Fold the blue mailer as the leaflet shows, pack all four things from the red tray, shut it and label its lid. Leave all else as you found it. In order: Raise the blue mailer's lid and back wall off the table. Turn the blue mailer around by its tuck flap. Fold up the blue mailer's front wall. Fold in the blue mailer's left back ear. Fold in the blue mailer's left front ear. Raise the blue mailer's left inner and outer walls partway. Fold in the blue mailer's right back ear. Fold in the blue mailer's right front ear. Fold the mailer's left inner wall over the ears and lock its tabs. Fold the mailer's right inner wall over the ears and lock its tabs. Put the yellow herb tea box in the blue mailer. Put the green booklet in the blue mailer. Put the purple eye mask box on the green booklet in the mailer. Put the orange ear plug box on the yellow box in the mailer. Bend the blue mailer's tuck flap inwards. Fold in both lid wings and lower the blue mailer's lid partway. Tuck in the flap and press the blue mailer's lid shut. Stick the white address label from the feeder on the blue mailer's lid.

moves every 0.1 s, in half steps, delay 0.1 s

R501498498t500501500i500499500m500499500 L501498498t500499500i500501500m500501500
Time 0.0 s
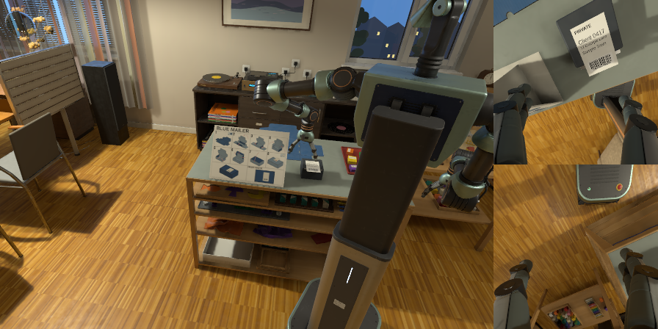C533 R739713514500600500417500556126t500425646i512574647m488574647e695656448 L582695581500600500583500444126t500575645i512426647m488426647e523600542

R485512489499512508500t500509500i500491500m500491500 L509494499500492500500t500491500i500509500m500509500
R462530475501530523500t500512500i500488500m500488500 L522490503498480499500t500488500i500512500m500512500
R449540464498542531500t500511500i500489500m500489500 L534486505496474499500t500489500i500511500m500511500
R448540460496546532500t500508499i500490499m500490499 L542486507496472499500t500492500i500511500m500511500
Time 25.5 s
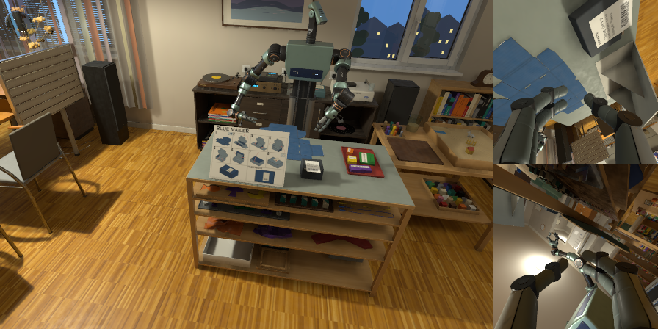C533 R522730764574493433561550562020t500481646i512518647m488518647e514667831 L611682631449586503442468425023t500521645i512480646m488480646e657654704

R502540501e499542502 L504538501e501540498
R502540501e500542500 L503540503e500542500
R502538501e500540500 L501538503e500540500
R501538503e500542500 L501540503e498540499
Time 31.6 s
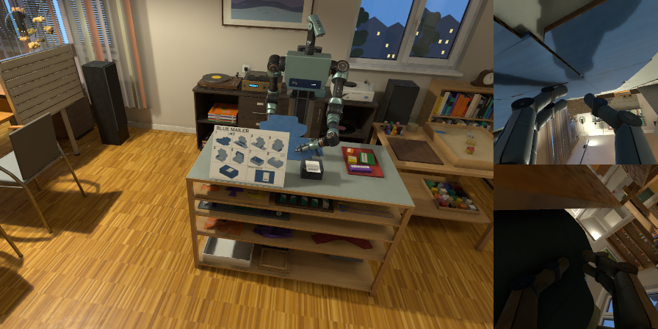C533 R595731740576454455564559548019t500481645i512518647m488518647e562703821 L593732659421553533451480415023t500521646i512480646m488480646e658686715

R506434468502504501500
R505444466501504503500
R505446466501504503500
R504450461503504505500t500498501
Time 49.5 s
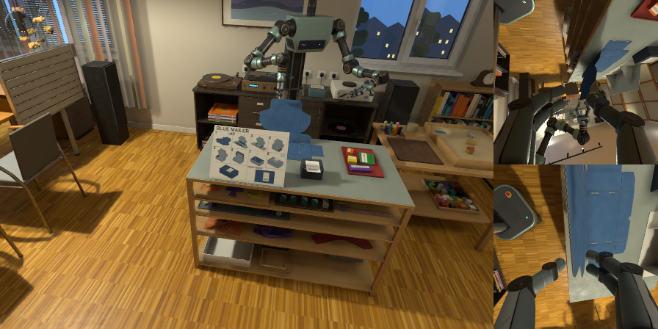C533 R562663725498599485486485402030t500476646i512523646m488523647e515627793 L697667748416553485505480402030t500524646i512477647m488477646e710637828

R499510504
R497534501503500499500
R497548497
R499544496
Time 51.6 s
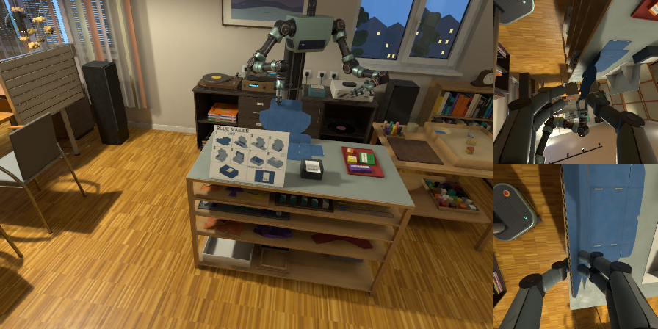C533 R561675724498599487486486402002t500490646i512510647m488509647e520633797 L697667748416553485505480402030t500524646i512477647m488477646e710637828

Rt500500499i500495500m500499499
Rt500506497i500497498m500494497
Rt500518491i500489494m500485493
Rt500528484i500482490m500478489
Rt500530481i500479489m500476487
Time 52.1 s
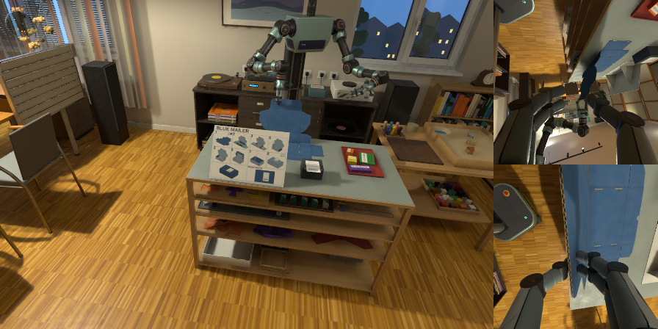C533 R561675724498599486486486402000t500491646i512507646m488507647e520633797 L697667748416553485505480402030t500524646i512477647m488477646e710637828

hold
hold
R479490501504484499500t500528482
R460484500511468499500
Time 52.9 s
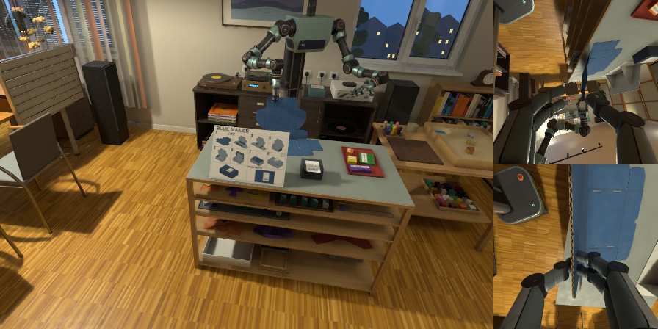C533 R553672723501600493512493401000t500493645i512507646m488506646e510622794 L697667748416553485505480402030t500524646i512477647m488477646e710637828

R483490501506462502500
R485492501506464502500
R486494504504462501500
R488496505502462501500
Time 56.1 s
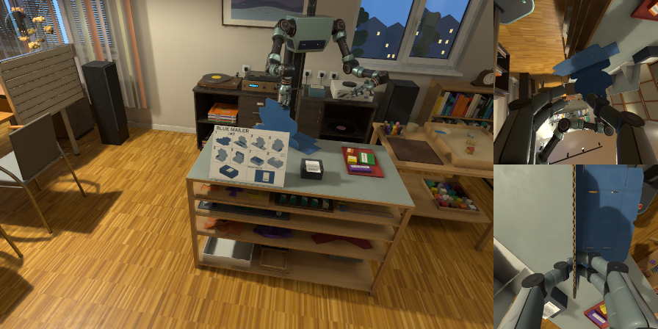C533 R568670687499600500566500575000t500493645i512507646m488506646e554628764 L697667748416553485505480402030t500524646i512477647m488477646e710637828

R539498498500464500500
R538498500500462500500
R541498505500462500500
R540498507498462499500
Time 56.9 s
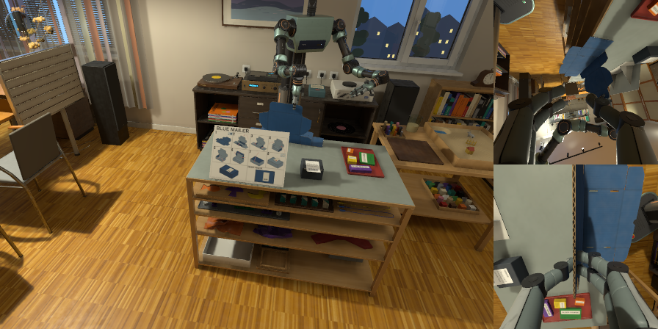C533 R584670688500600500520500598000t500493645i512507646m488506646e565629763 L697667748416553485505480402030t500524646i512477647m488477646e710637828

hold
hold
hold
R501498496500496500500
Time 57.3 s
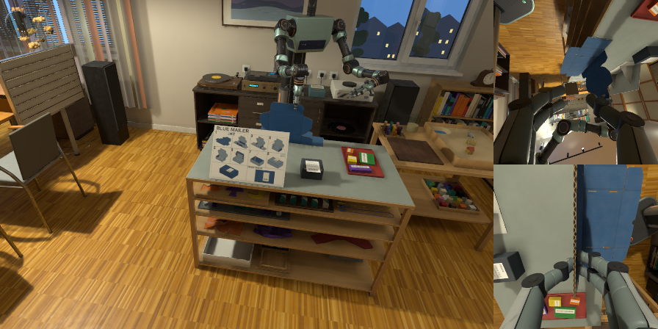C533 R585670688500600500517500598000t500493645i512507646m488506646e566629763 L697667748416553485505480402030t500524646i512477647m488477646e710637828

R504498489500492500500
R505498485500492500500
R504498487500492500500
R502498492498494499500
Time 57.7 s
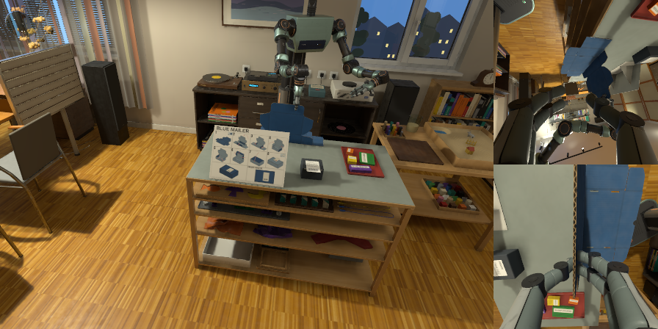C533 R585670685500600501513500599000t500493645i512507646m488506646e567627761 L697667748416553485505480402030t500524646i512477647m488477646e710637828

L499498504
R499496502
hold
hold
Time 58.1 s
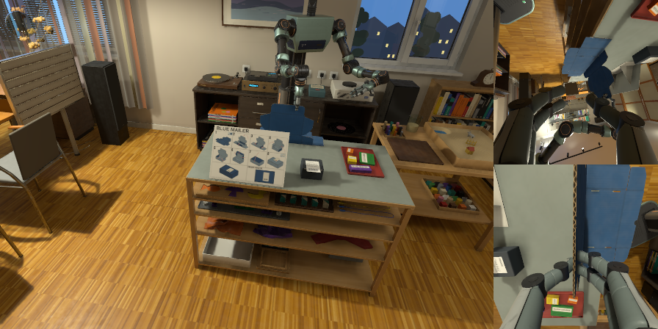C533 R586670684500600500511500599000t500493645i512507646m488506646e568626761 L697667748416553485505480402030t500524646i512477647m488477646e710637828

R499498497
R498498493
R499498491
R498498493
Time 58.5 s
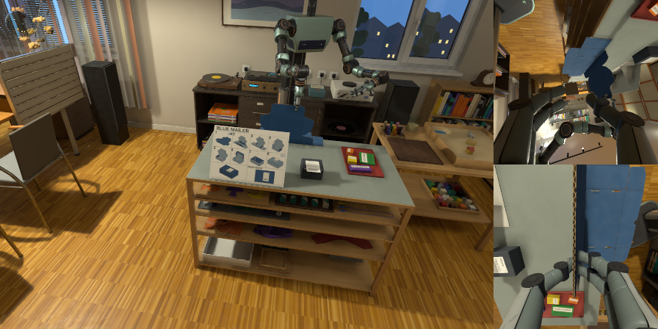C533 R586670683500600500511500599000t500493645i512507646m488506646e568625760 L697668748416553485505480402030t500524646i512477647m488477646e710637828

R499498497
hold
hold
R498498499t500521488i500482491m500483492
R499500497t500508497i500494498m500494498
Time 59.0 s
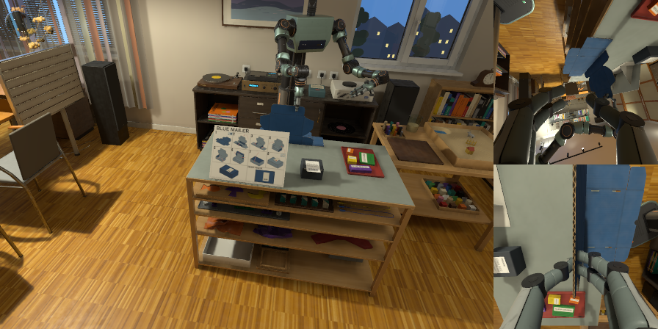C533 R586670682500600500511500599000t500493645i512507646m488506646e568624759 L697667748416553485505480402030t500524646i512477647m488477646e710637828

R497500489t500499500i500501500m500501500
R496498480t500498500i500502500m500502500
R494484473t500497499i500503499m500503499
R493468470t500497499i500504499m500504499
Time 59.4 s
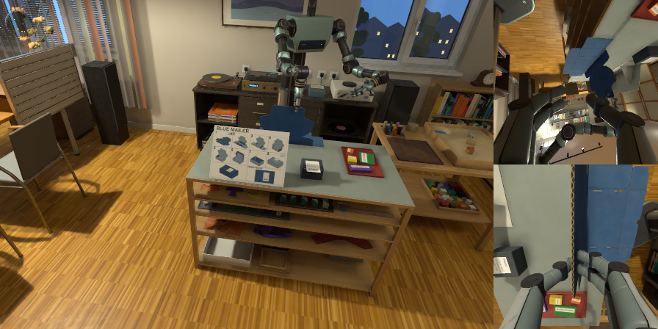C533 R585671679500600500511500599001t500490646i512509647m488508647e569621757 L697667748416553485505480402030t500524646i512477647m488477646e710637828

R492444472t500488500i500512500m500513500
R494430479t500485500i500514501m500516500
R497450491m500513500
R498480499
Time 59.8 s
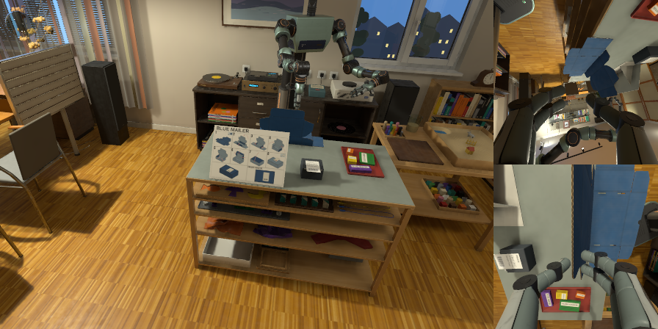C533 R584661672500600500511500599020t500481645i512519646m488518647e570612751 L697668748416553485505480402030t500524646i512477647m488477646e710637828

R499496504
hold
hold
R521516513505520497500t500502500i500499500m500498500 L503498505498500499500
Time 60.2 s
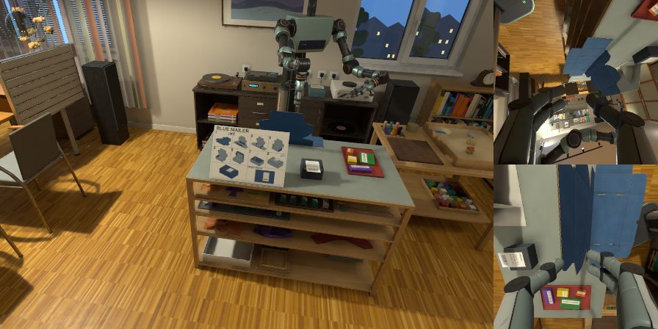C533 R584658672500600500511500599033t500474645i512524647m488525646e571611750 L697667748416553485505480402030t500524646i512477647m488477646e710637828

R541534524508542494500t500504499i500496499m500497499 L508498509497500497500
R549542531511550493500t500502500i500499500m500498500 L510498509497502497500
R549540531511550493500t500504499i500496499m500497499 L510498509496502499500
R550540533512550495500t500499501i500500501m500501501 L510498509496502499500
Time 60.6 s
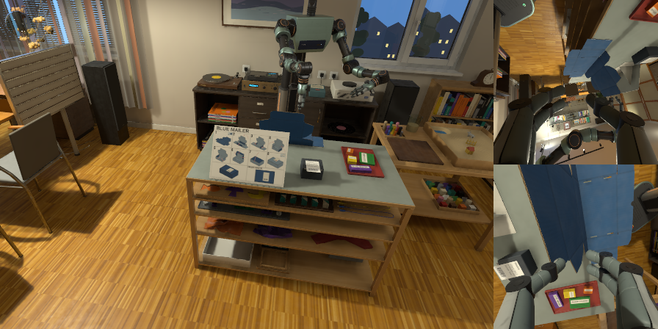C533 R591664675504600505534494594029t500476645i512522646m488523646e573612751 L698668749417554485504479402030t500524646i512477647m488477646e711637829

R550540535512550495500t500499501m500500501 L509498511497500497500
R548540534513550498500 L507498511497500497500
R547540536513552498500i500501500 L507498511497502497500
R546538538515550499500 L510498509497502497500
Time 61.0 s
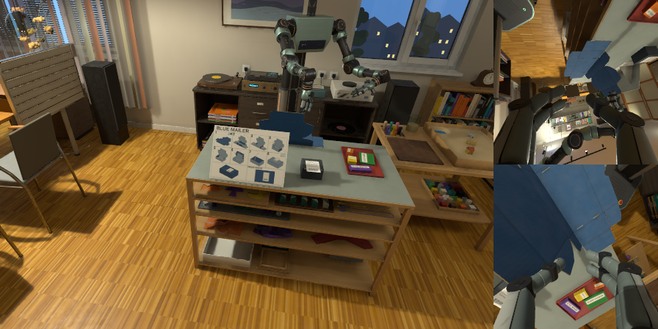C533 R602674682510599512566485573030t500476646i512522647m488523647e578615753 L701668751418555484503476403030t500524646i512477647m488477646e712638831

R548540541517550499500 L510498509497500497500
R550540541516550501500 L508498509494500498500
R547538543516548503500 L508498509494502498500
R544538546517548506500 L508498509
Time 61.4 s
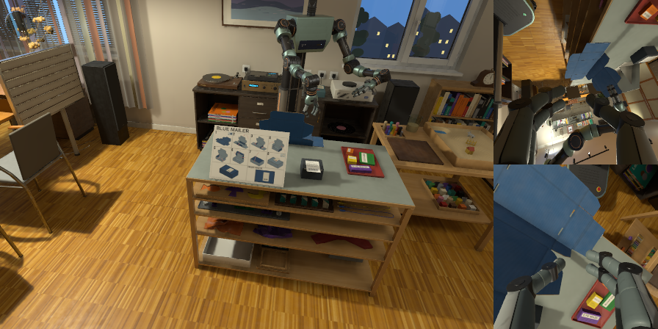C533 R613683690515597519588478542030t500476646i512523647m488523647e582618756 L703668752419556483502473404030t500524646i512477647m488477646e714638833

R545540548519550506500 L508496509497502497500
R547538549519550506500 L507498511
R549536550519550506500 L507498511497500497500
R545532548518548508500 L508498509497500497500
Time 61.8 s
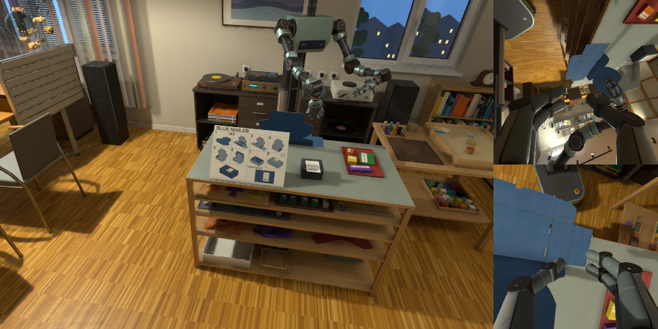C533 R625693701519594526598480499030t500476646i512523647m488523647e588621760 L705668754420557483500471404030t500524646i512477647m488477646e715638835

R545532550518546510500 L508498509497502497500
R545530550518546510500 L508498509496502499500
R547528551518548510500 L508498509496500499500
R547524549517548512500 L507498511497500497500
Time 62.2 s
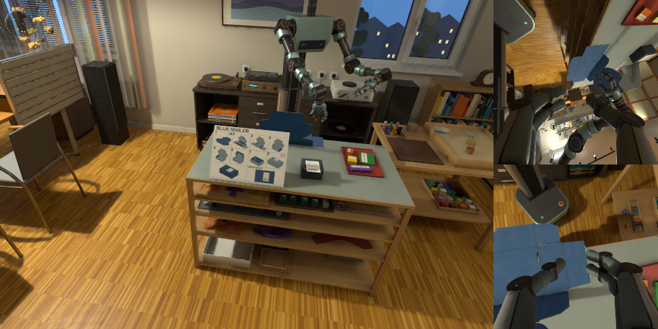C533 R635700712523592532592490463030t500476646i512523647m488523647e592624765 L707668755420558482499468405030t500524646i512477647m488477646e717638837

R546520545517548512500 L507498511497502497500
R545516542517548512500 L508498509497502497500
R543510537517548512500 L508498509497500497500
R546502532517548512500 L508498509495500496500
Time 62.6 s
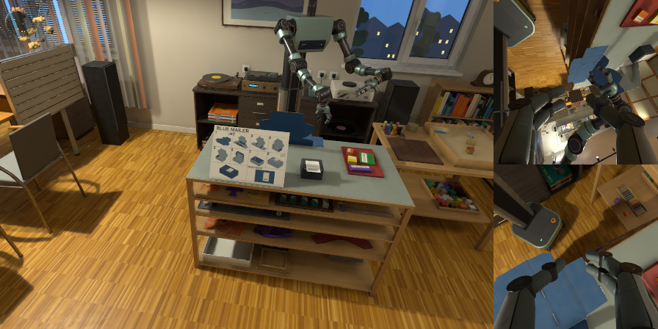C533 R644704720526590535577503436030t500476646i512523647m488523647e596625767 L709668757421559481497466406030t500524646i512477647m488477646e718638838

R544496527515548511500 L506498508
R544490521515550511500 L506498508496502499500
R540484513515550511500 L508498509497502497500
R540476507514550509500 L508498509497502497500
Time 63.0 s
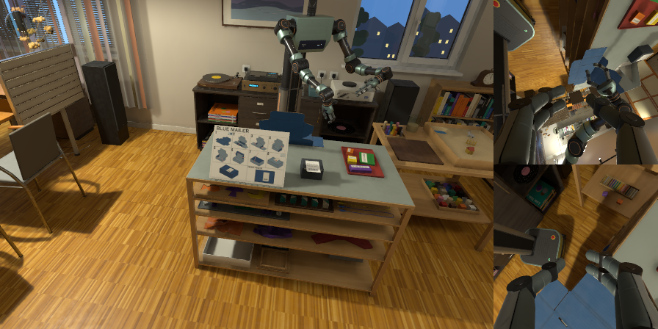C533 R654705725530588535548518414030t500476646i512523647m488523647e600626770 L711668758422560480496464407030t500524646i512477647m488477646e719638841

R537472502515550507500 L506498508497500497500
R539466498516550507500 L505496510496500499500
R538458493516550507500 L505496510496502499500
R535454490515548505500 L508498509497502497500
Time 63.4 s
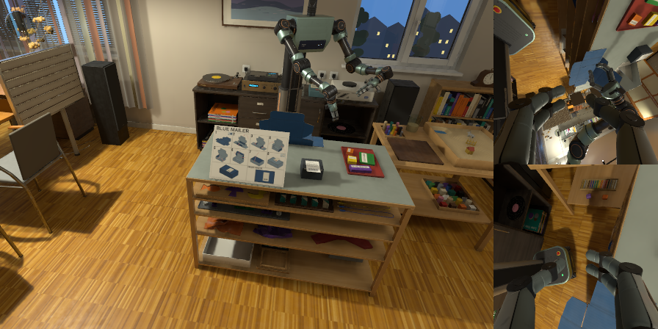C533 R664699725537587533512531406030t500476646i512523647m488523647e602625772 L713668760423561479495461408030t500524646i512477647m488477646e720638843

R532452487518548504500 L508498509497500497500
R530448485520548502500 L506498508495500496500
R531442483520550502500 L506498508
R529438482521548500500 L506498508497502497500
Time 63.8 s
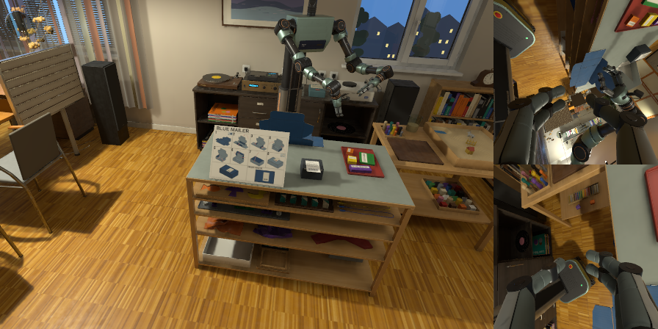C533 R672689722545584529477543412030t500476646i512523647m488523647e604624772 L715668761425562478493459409030t500524646i512477647m488477646e722637845

R525438483521546499500 L508498509497502497500
R523434482523546499500 L508498509497502497500
R525430483525546500500 L506496508497500497500
R522426484526546498500 L506496508496500499500
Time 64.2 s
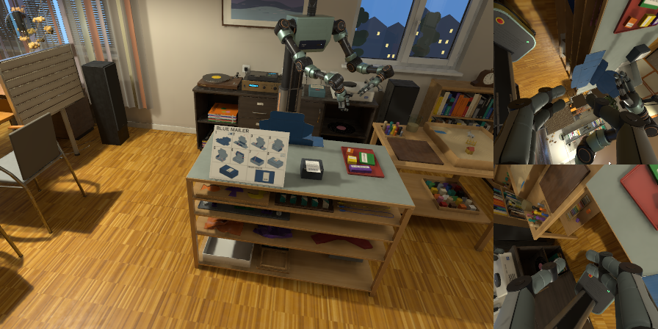C533 R679676718554580525449555434030t500476646i512523647m488523647e606623772 L717668763425563477491457410030t500524646i512477647m488477646e723637847

R520426485527544496500 L505498510496502499500
R517422487531544495500 L507498511497502497500
R516424488531540495500 L506498508497500497500
R508454494518524497500 L503498505497500497500
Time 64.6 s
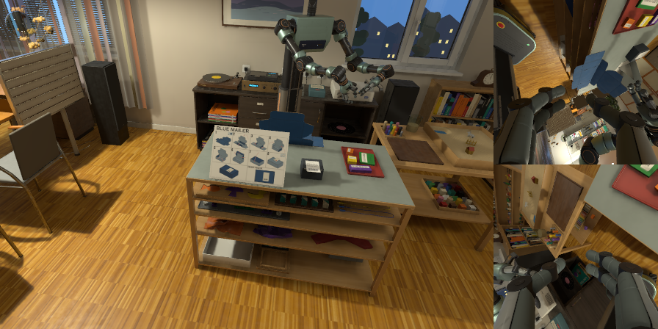C533 R684660714564574521433567467030t500476646i512523647m488523647e607621770 L719668765426563476490455411030t500524646i512477647m488477646e725636849

R501482498
hold
R495498503500500500500
hold
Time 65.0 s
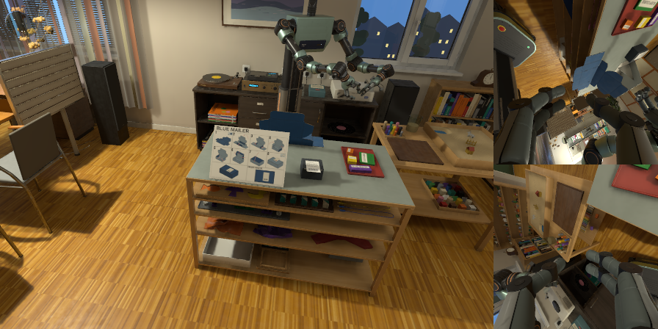C533 R686654713566572520431569479030t500476646i512523647m488523647e607620770 L720668765427564475489454412030t500524646i512477647m488477646e725636850

hold
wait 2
L496498501
R496498501 L494496500
L493496502
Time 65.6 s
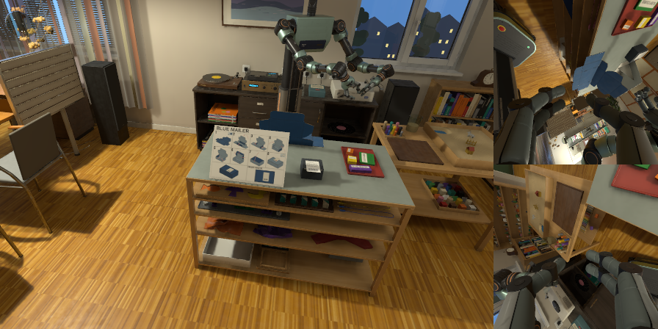C533 R685654713566572520431569479030t500476646i512523647m488523647e607620770 L720668765427564475489454412030t500524646i512477647m488477646e725636850

hold
hold
L497498501
B500500497
B499498488
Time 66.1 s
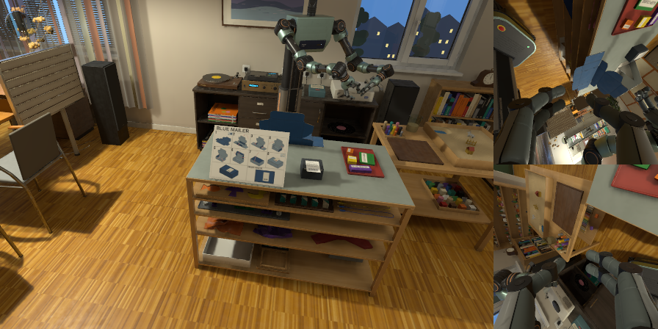C533 R685654713566572520431569479030t500476646i512523647m488523647e607620770 L719668765427564475489454412030t500524646i512477647m488477646e725636850

B497496474
L494496500500500500500 B495494461
B494492448
B493490439
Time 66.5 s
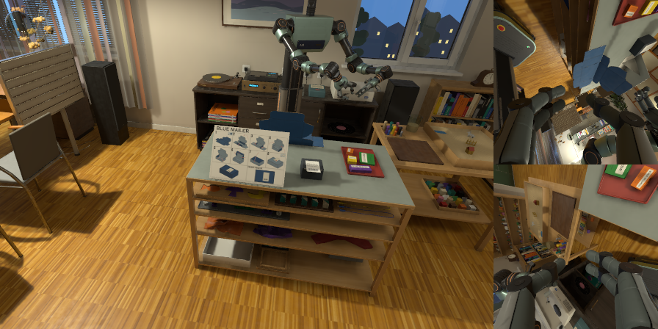C533 R670654708568572514429569486030t500476646i512523647m488523647e599620771 L709668757425564482482454413030t500524646i512477647m488477646e722636843

B493489431
B492489427
R499498504 B492489427
B492489429
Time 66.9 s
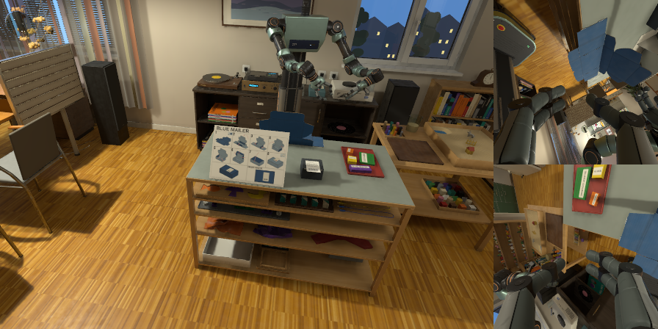C533 R627654701569572498428569503030t500476646i512523647m488523647e571620781 L676668740423564500462454420030t500524646i512477647m488477646e708636819

B492490432
B493492442
B495493452
B497494464
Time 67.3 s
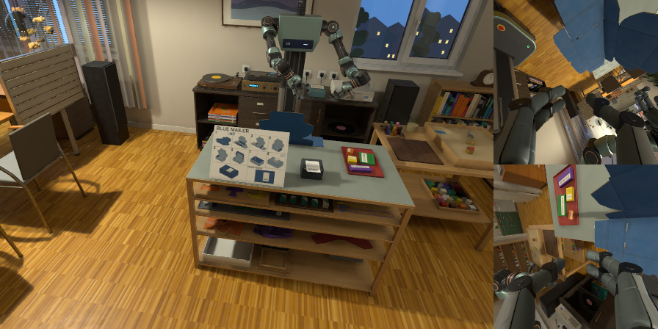C533 R594654704568572485430569516030t500476646i512523647m488523647e553620792 L649668733424564514448454428030t500524646i512477647m488477646e695636804

B498497480
hold
hold
hold
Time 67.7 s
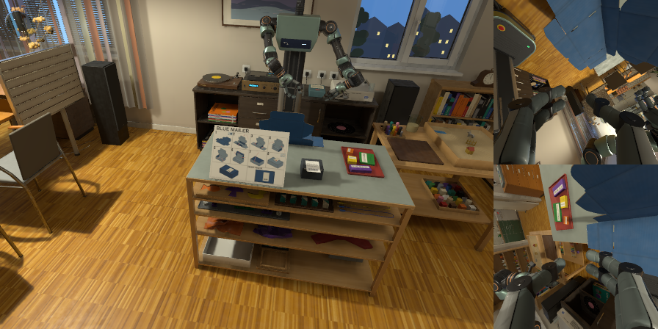C533 R587654705567572483430569518030t500476646i512523647m488523647e550620794 L643668732425564517445454430030t500524646i512477647m488477646e692636801

hold
hold
hold
L497498503
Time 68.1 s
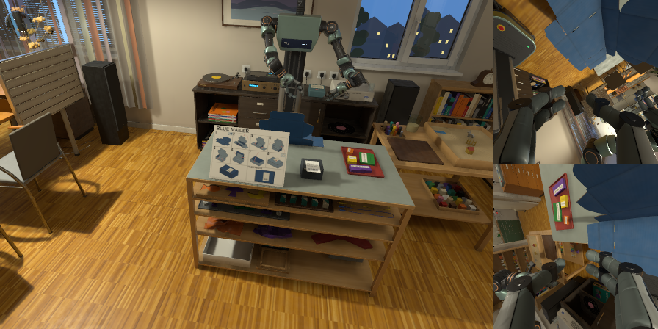C533 R588654704567572483430569518030t500476646i512523647m488523647e550620794 L644668732425564517446454430030t500524646i512477647m488477646e693636802

R499504504e499502497 L499504502e497506497
R501514503e499512497 L501514503e497516497
R501524503e499522496 L499524502e497526497
R499530504e497530497 L499530504e497534497
